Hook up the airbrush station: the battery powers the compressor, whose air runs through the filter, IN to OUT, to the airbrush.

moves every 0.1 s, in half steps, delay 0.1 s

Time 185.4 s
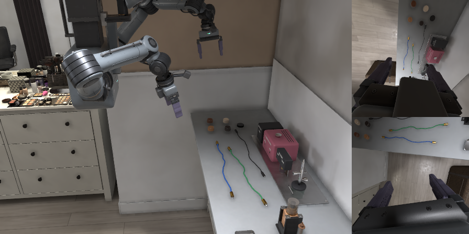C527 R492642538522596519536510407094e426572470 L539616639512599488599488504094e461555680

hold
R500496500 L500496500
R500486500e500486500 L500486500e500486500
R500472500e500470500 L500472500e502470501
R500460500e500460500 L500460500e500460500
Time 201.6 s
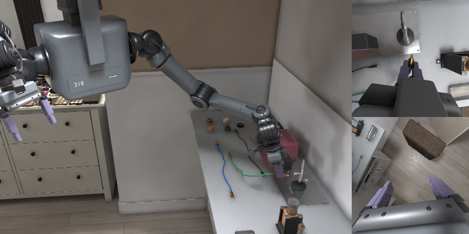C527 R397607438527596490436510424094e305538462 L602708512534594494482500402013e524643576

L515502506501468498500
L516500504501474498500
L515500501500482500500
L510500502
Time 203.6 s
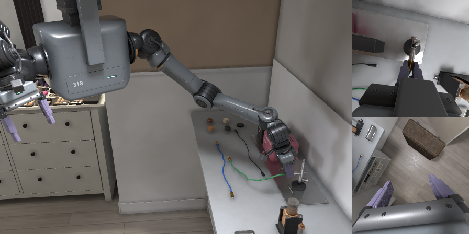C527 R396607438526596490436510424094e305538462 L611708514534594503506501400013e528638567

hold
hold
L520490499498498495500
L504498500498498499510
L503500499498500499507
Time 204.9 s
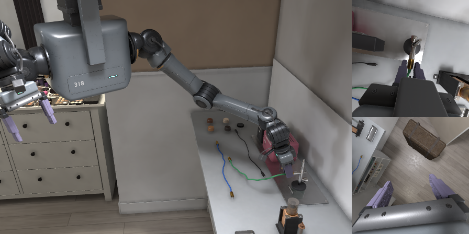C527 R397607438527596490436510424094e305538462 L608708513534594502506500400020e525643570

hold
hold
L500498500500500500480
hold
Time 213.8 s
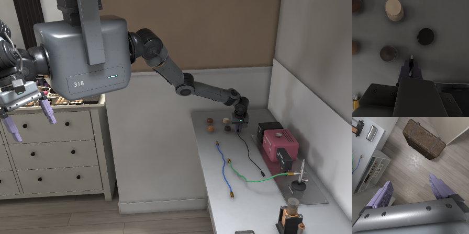C527 R397607438527596490436510424094e305538462 L583735654502594534600501492010e505645616

L505486493500536500500
L506488490500536500500
L507486488500538500500
L505488487498538499500
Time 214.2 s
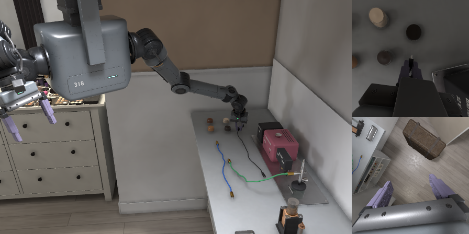C527 R397607438527596490436510424094e305538462 L585731652513594532592501460010e498644622

L504488489498536499500
L507488488500536500500
L506490485499536502500
L504490484499536502500
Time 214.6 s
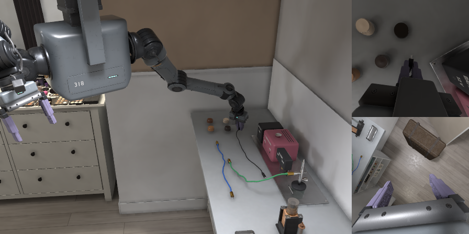C527 R397607438527596490436510424094e305538462 L586729649521594526577501436011e495643626

L506490485500538500500
L506490485500538500500
L504490484498536499500
L505492482498536499500e497482520
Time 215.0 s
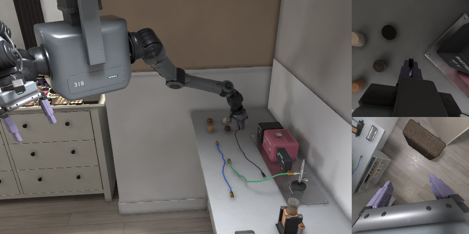C527 R397607438527596490436510424094e305538462 L587726645528594519555500417011e493640630

L502494484500536500500
L503492482500538500500
L503492482500536500500
L504492484500528500500
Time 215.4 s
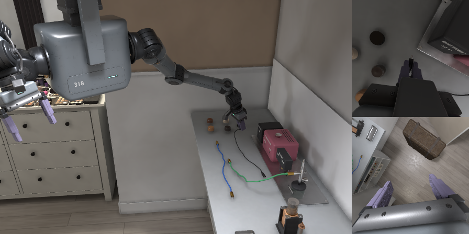C527 R397607438527596490436510424094e305538462 L587725642532594511530501405011e492636634

L503492486500520500500
L502496490498510499500
hold
L498500499500500500500
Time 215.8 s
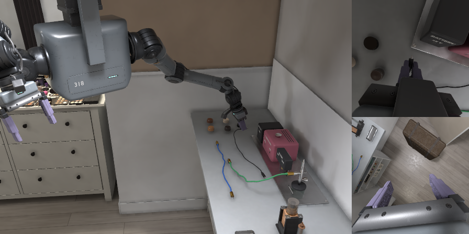C527 R397607438527596490436510424094e305538462 L588724640533594507521500402011e492635635

hold
hold
L511506483500506500500
L522512466500512500500
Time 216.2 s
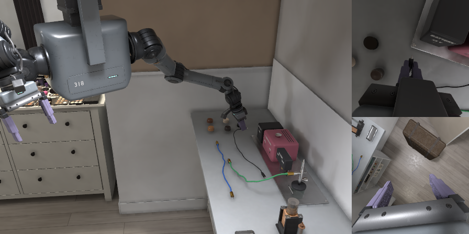C527 R397607438527596490436510424094e305538462 L588724638533594507519500402011e493636635

L534514455500516500500
L540516458500516500500
L541510471500512500500
L540504485500508500500
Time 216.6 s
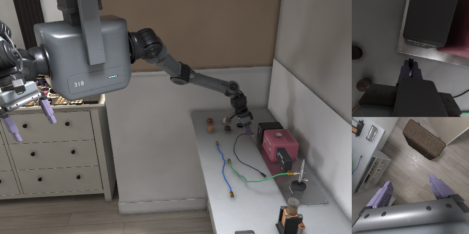C527 R397607438527596490436510424094e305538462 L597727629534594503508500400011e502636629

L525500497
hold
hold
hold
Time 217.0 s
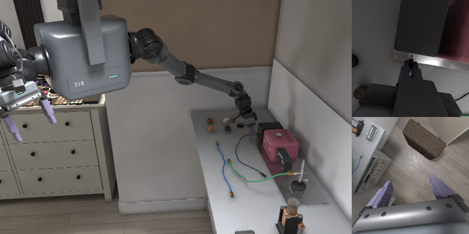C527 R397607438527596490436510424094e305538462 L600727629534594502506500400011e506635627

hold
L506500500
L513498499
L513496499
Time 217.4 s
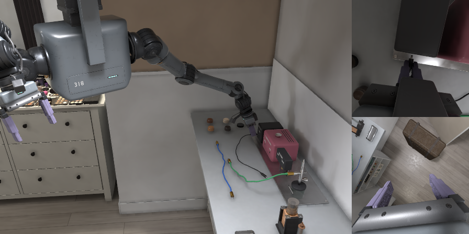C527 R397607438527596490436510424094e305538462 L601727629534594502506500400011e507635627

L511498500
L516496502499500497500
L521494502500500496500
L527490502500500494500
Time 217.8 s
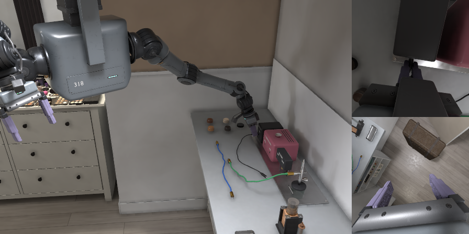C527 R397607438527596490436510424094e305538462 L602727629534594502506500400011e509634626

L533488502501500492500
L538484502502500490500
L542482501
L540482502500498489500
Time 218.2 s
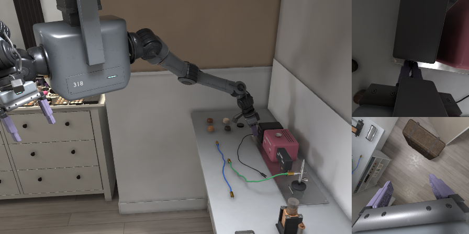C527 R397607438526596490436510424094e305538462 L604727629534594502505500400011e511633624

hold
hold
L517490500500498494500
L502498501500498500500
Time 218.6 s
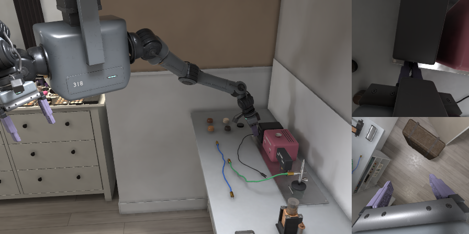C527 R397607438527596490436510424094e305538462 L604727629534594502506500400010e510634625

L498500499
L498500499
hold
hold
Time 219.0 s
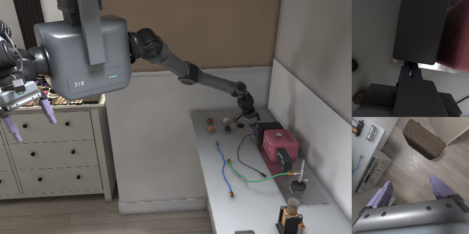C527 R397607438527596490436510424094e305538463 L604727629534594502506500400010e510634625

L498500499500502500511
hold
hold
hold
hold
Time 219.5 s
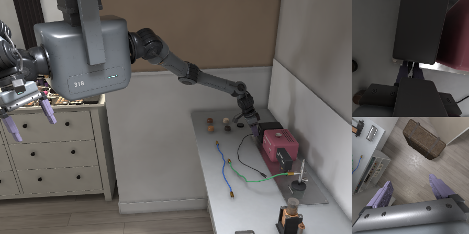C527 R397607438527596490436510424094e305538462 L603727629534594502506500400021e510634625

hold
L494490498500502500518
L485474494500504500500
L478464479500514500500
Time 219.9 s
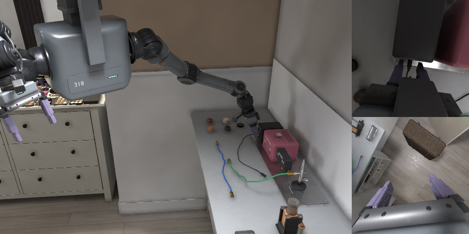C527 R397607438527596490436510424094e305538462 L602725628534594501504500400039e507634628

L478464451500526500500
L483474427500532500500
L489486412499534502500
L494496405499536502500
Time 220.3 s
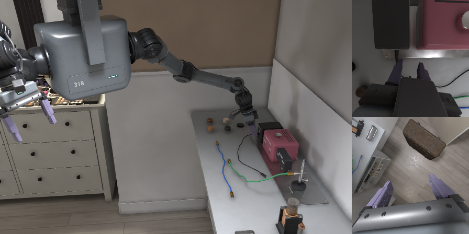C527 R397607438527596490436510424094e305538462 L598719614533594494482500402039e503634630

L496500404500536500500
L496504404500536500500
L498504405498536499500
L500502406498534499500
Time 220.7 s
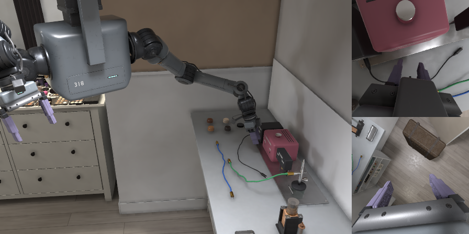C527 R397607438527596490436510424094e305538462 L598719592531594485455500411039e508635626

L496506406500534500500
L496508404500536500500
L496510404499536502500
L495514408499534502500
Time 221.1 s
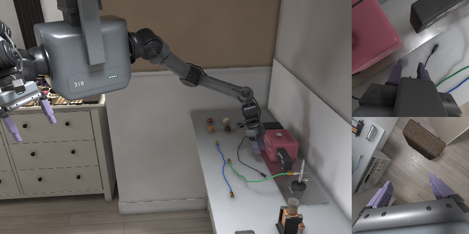C527 R397607438527596490436510424094e305538462 L597721571525594477433500426039e515636619

L494518410500534500500
L493522418500534500500
L494524433498534499500
L495518457498528499500
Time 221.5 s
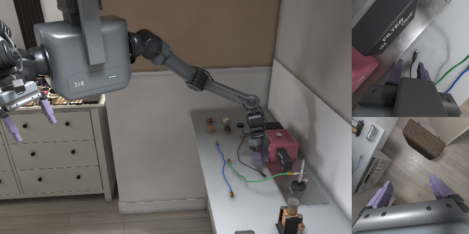C527 R397607438527596490436510424094e305538462 L596726553518594471416500446039e521637608

L496508481
hold
hold
hold
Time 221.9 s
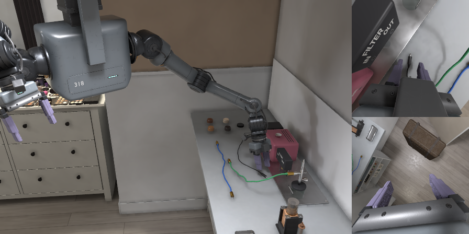C527 R397607438527596490436510424094e305538462 L595727551517594470413500451039e522637606

L503514499500500500488
L503528499502498501500
L501532498
L501532498500498500500
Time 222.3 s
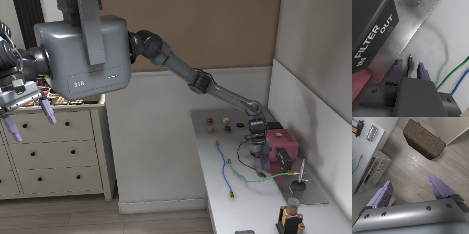C527 R397607438527596490436510424094e305538462 L595732551517594471413500450039e522638603

L503532499500496500500
L501528498
L500518500
hold
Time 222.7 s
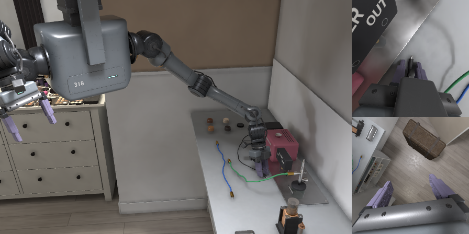C527 R397607438527596490436510424094e305538462 L596737550517594471414500449027e522640599

hold
L502502501500500500473
hold
hold
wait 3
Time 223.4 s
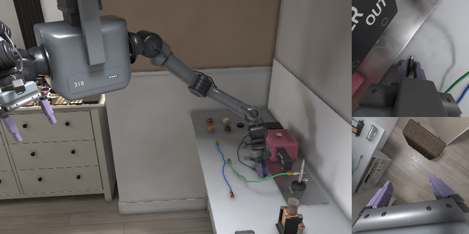C527 R397607438527596490436510424094e305538462 L596737551517594471414500449012e523640599

hold
hold
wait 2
L499488513500488500500
L500472528500476500500
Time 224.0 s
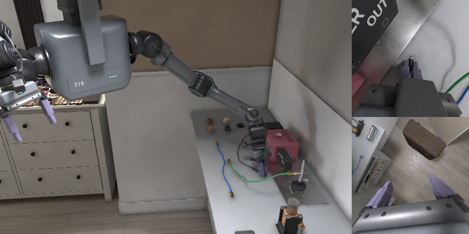C527 R397607438527596490436510424094e305538462 L596737551517594471415500448011e522640601

L502468546500470500500
L502472556500468500500
L498480561500466500500
L495486562500466500500
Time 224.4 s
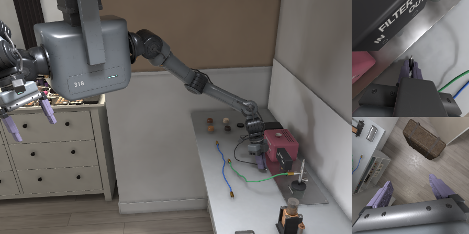C527 R397607438527596490436510424094e305538462 L596730561524594476429500429011e516639612

L495490562500466500500
L497492563501466498500
L494496564501466498500
L494498566500466500500
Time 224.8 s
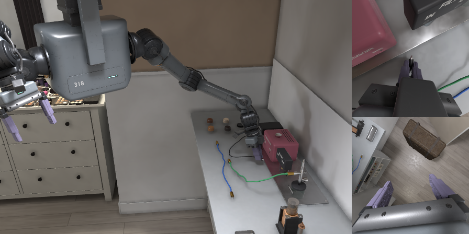C527 R397607438527596490436510424094e305538462 L595728574529594482447500415010e511639618

L494498564500466500500
L497496563500466500500
L499498564500466500500
L505498566500466500500
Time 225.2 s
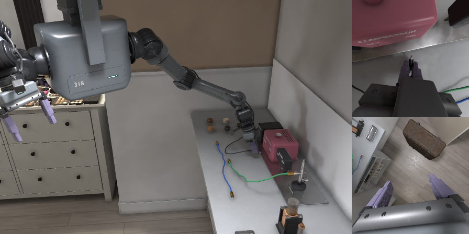C527 R397607438527596490436510424094e305538462 L594728590533594491475500403010e503640624

L516498560502466501500
L525498552502468501500
L535498533500474500500
L537500516500480500500
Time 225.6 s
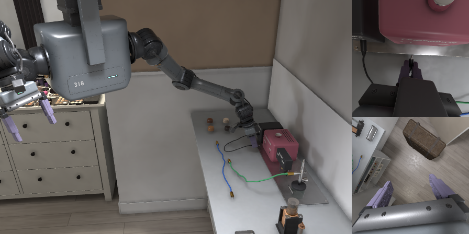C527 R397607438527596490436510424094e305538462 L598727602534594500499500400010e504640622

L525500503
hold
hold
hold
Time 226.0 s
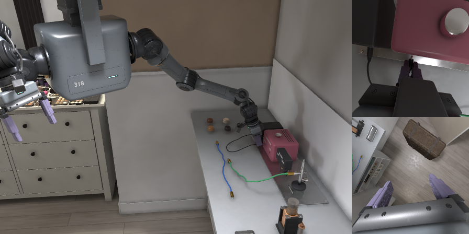C527 R397607438527596490436510424094e305538462 L602727603534594502506500400010e507640620

L500500500
L502500501
L508500501501498498500
L513500501499498497500
L511498500
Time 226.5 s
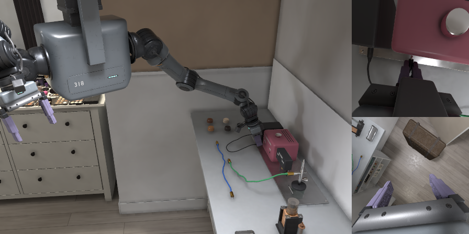C527 R397607438527596490436510424094e305538462 L603727604534594503507500400010e508640620

L513496501501500498500
L519494501501500496500
L523492500500500496500
L527488502500500494500
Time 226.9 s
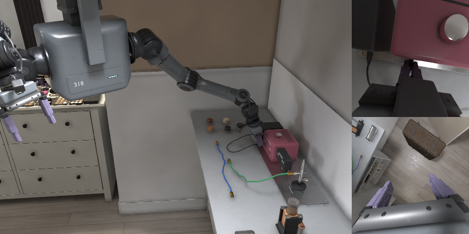C527 R397607438527596490436510424094e305538462 L604727604534594502506500400010e509640619

L533486502501500492500
L535484503499500491500
L535482503500498489500
hold
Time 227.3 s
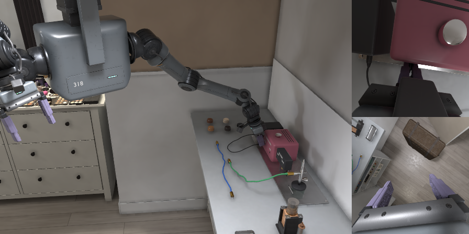C527 R397607438526596490436510424094e305538462 L606727604535594502505500400010e511639618

hold
L516492502500498496500
L500498500500498500500
L496500500500500500500
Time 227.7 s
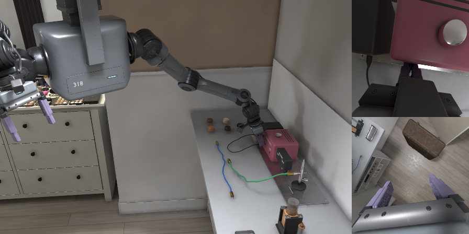C527 R397607438527596490436510424094e305538462 L606727604534594502506500400010e510640618

hold
hold
L497500501500500500511
hold
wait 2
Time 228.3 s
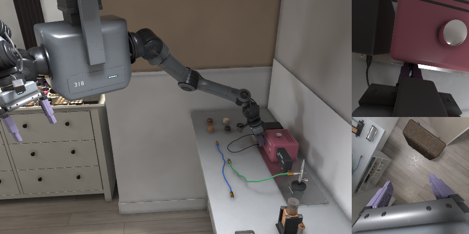C527 R397607438527596490436510424094e305538462 L606727604535594502506500400010e510640618

hold
hold
L494494498500498500518
L487480499500494500500
